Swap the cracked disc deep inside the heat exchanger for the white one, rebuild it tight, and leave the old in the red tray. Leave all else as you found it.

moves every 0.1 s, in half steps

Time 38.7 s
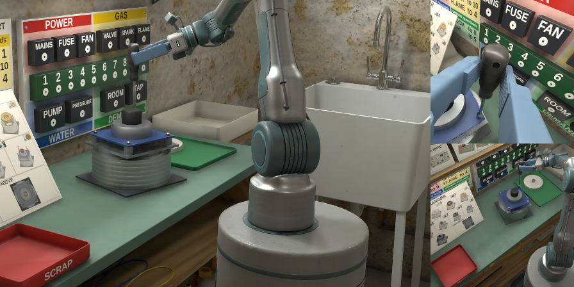C516 R448577744408537489490505599032e535511670

R503498484507488503500
R500500491503480503500
R498500495501474503500
R497500497499470502500
R496500494502468501500
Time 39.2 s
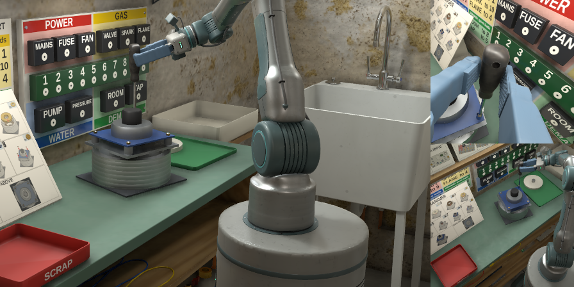C516 R448577741410536476475501597032e533514676

R497500492501468503500
R497500492501470503500
R497500492501470503500
R497502492502472501500
R498502495502486501500
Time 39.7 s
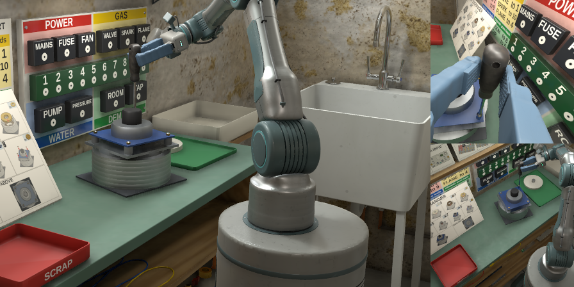C516 R447577740419535452449501586032e528522688

R502500496501502503500
hold
hold
hold
R499488497500500500500
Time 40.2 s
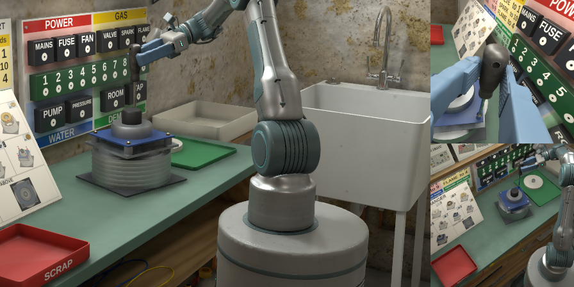C516 R447577740420535451448500585032e528522688

R502476496501500498500
R509460495506498492500
R519458496512494483500
R530480496519490476500
R537512495523488469500
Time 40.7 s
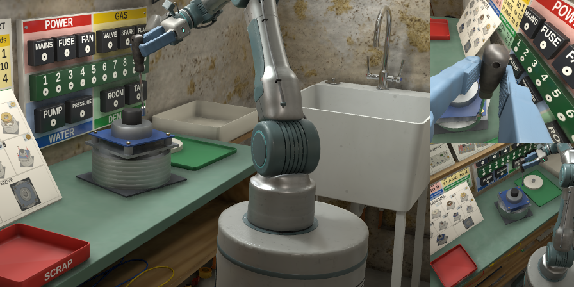C516 R450571740426547451445500583032e529519684

R543536493524486467500
R543544491524486465500
R544550493527484464500
R544556493530484463500
R543564497531484464500
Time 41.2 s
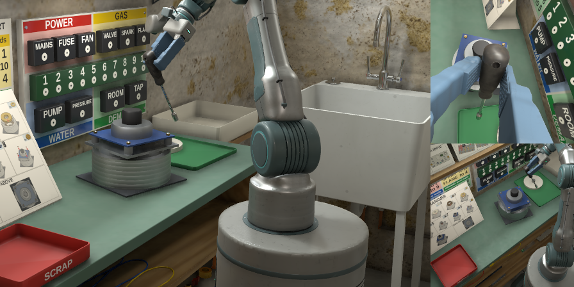C516 R461583739451576457434500575032e528517680

R541568501533486464500
R541572505533486464500
R540578509533486464500
R537582516534484467500
R534584522536484468500
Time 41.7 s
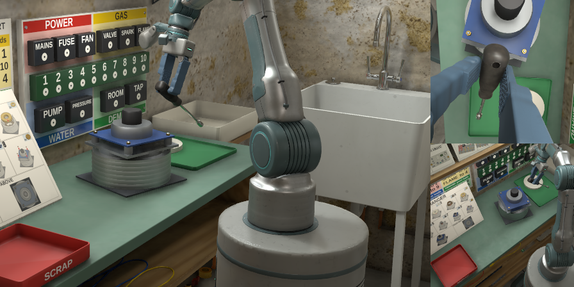C516 R471602741481596477425501566032e525515675

R535588529536486468500
R533592534538486469500
R532594541539486471500
R534596546539486471500
R534598548537488475500
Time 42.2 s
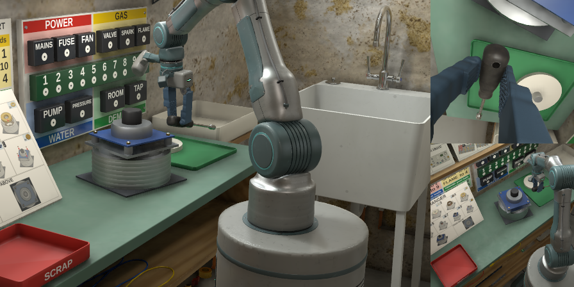C516 R479626751508599509417502556032e519517675

R528600545533490480500
R519592532524492486500
R511580516512496492500
R507558505
R504540500
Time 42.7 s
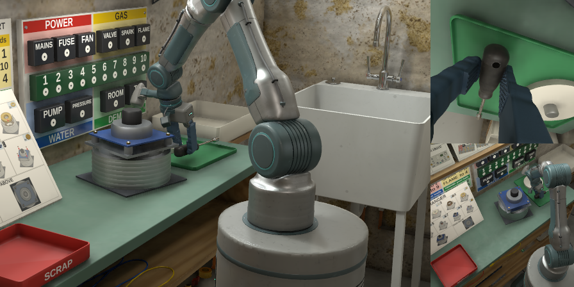C516 R483647758518595525414503551032e512524683

R503524497
R502516496503500499518
hold
R499500497
hold
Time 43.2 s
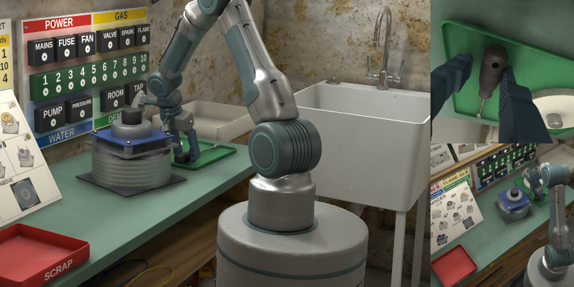C516 R484652758518595526414502551050e511526684

R501498498
hold
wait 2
R498486499
R496470498500500500510
R494444493499496502500
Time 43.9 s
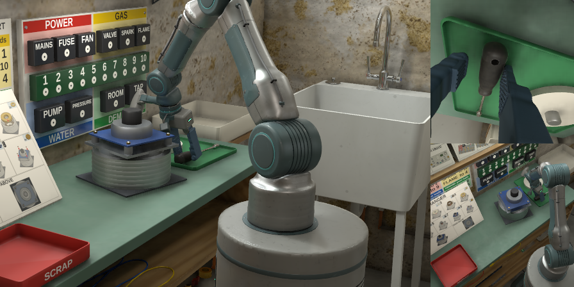C516 R483650759518595526414503551050e511525684

R494424480499490502500
R490406458497478503500
R482400437494468504500
R479398425489462504500
R478398420489458504500
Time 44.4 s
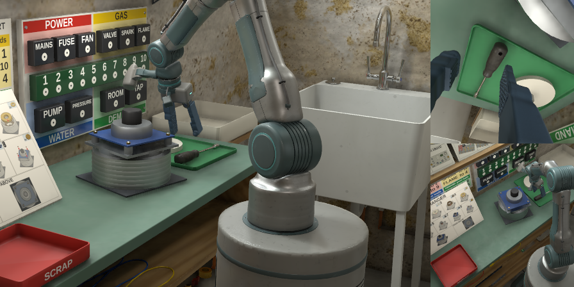C516 R480628748510596526405502532060e520513668

R478402416488456501500
R477404413488456501500
R475410408487454501500
R475418404487450501500
R472436391485442500500
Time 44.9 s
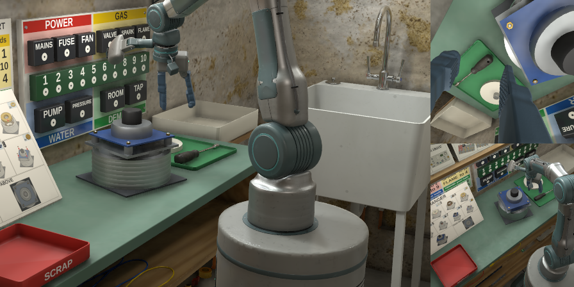C516 R474606726500598519400502492060e532505649

R469454381483438499500
R468470374482436496500
R468482374481436494500
R472488385484440493500
R476490402488448492500
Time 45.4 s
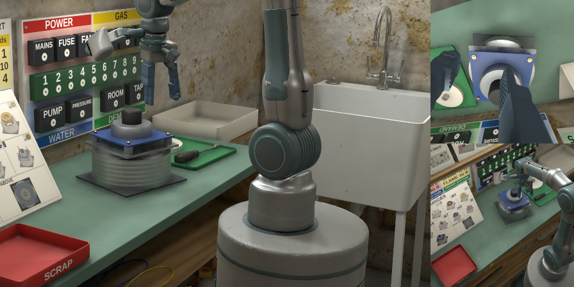C516 R466598697498600505419501442060e538503638

R484492427490462493500
R490496454493476497500
R496498479
R501498492497496501500
hold
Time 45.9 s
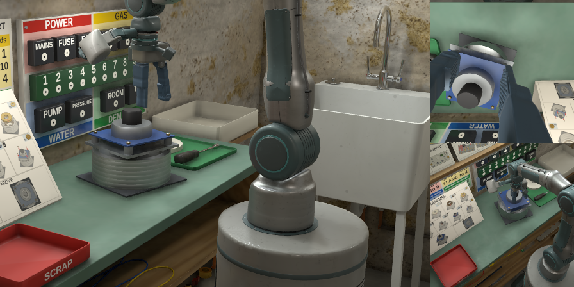C516 R463597686500600501432500427060e539503637

hold
hold
hold
R496504498500476500460
R491510496501448498460
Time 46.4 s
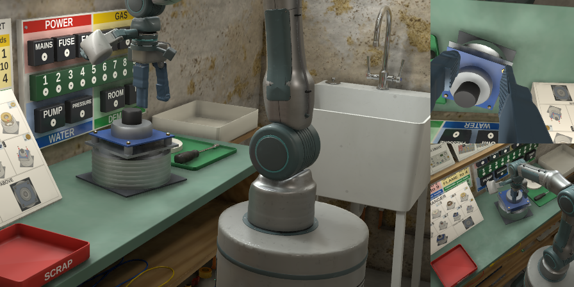C516 R463598686500600500440500420060e539503637

R487516494501422498460
R485518494500408500460
R488518492500400500469
R486518492500398500500
R485518494500398500500
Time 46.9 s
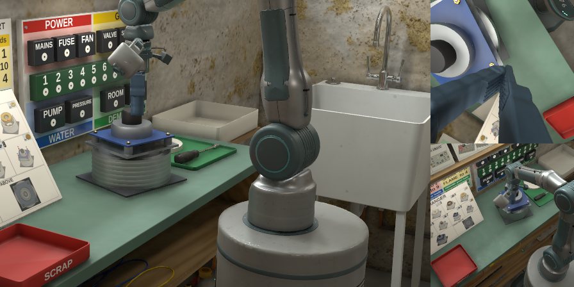C516 R459603685500600500518500402000e535504639

R485520494500400500500
R485520494500400500500
R485520494500400500500
R485524494501400498500
R485530494503402499500
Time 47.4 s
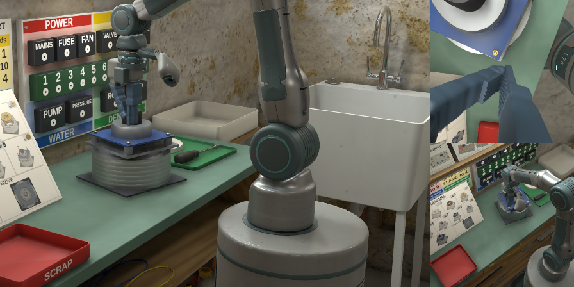C516 R455609683500600500587500451000e530505641

R488542492502412501500
R490550493500426500500
R495546498500452500500
R498534499500478500500
R501516498
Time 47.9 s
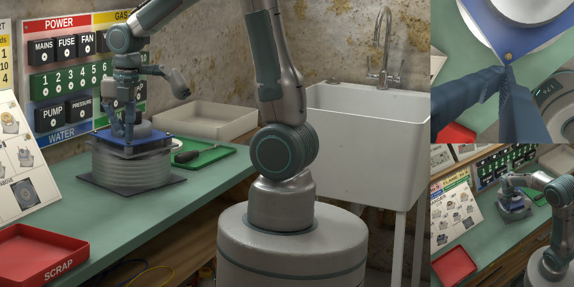C516 R453620683500600500600500495000e524506644

hold
hold
hold
R503508503
R502516505
R501516507
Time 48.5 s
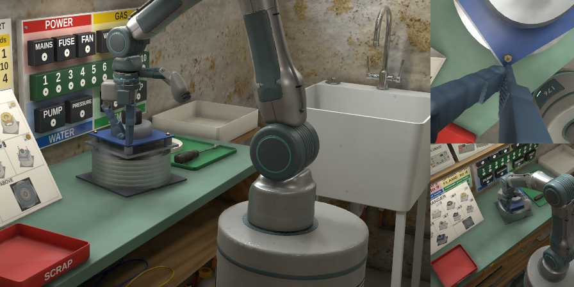C516 R453621683500600500600500495000e523507645

R503506508
R508498506
R511498505
R511498509
R508498517
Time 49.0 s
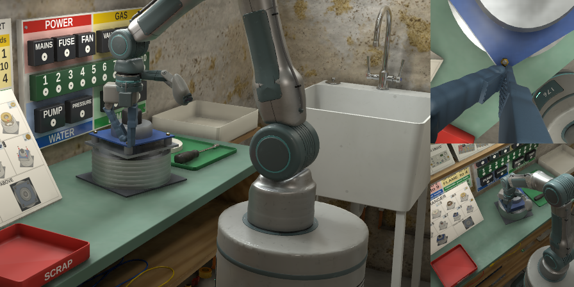C516 R454623684500600499600500495000e523507645

R506498536
R502498549
R502498545
R499498528
R494498513
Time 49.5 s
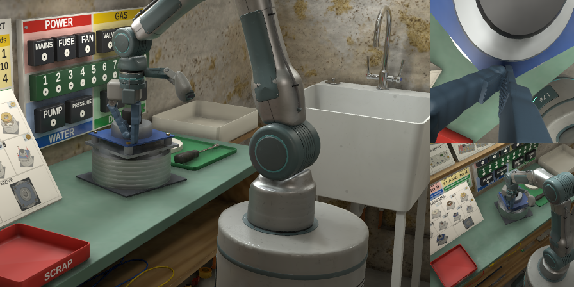C516 R455623693500600499600500495000e521508649

R488498503
R480498500
R474498495
R473498488
R471496481
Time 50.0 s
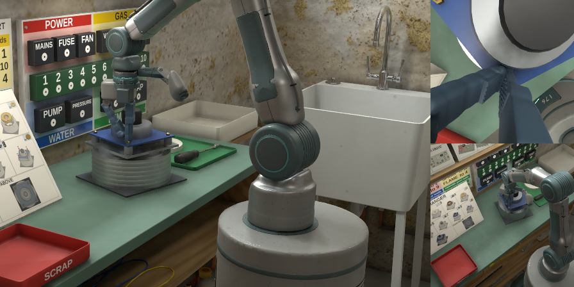C516 R450623694500600500600500495000e518509650

R479498464
R492498453
R512498457
R524498471
R531498485
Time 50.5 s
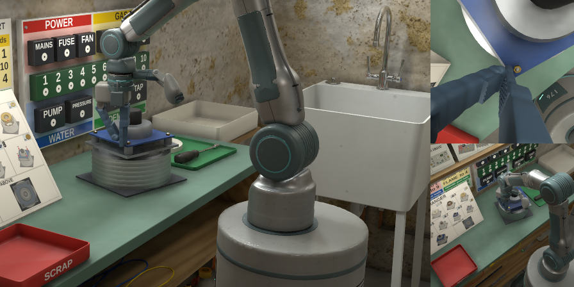C516 R449623685500600500600500495000e520508647

R527496492
R528498497
R521498503
R514498508
R506498516
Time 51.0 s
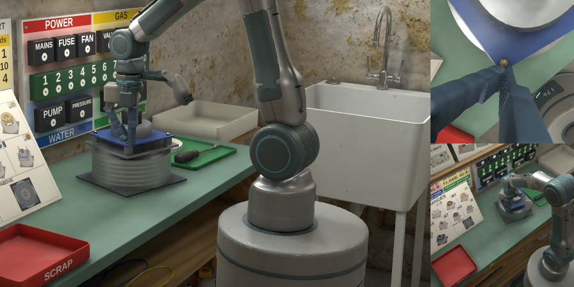C516 R454623685500600500600500495000e523507645

R504498535
R502498549
R503498543
R499498526
R492498512
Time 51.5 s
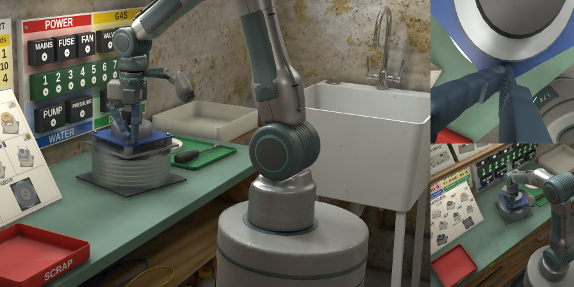C516 R455623693500600499600500495000e521508649

R488498503
R480498500
R476498496
R473498488
R471498481
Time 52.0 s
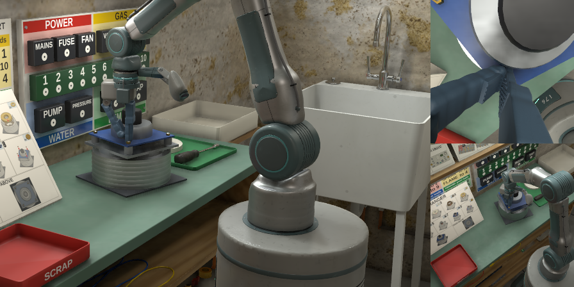C516 R451623694500600500600500495000e518509650

R479498464
R492498453
R511498457
R525498469
R531498485
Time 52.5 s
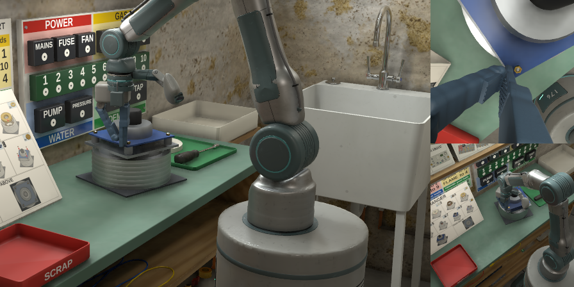C516 R449623685500600500600500495000e520508647

R527498492
R527498499
R520498504
R512498508
R508498517
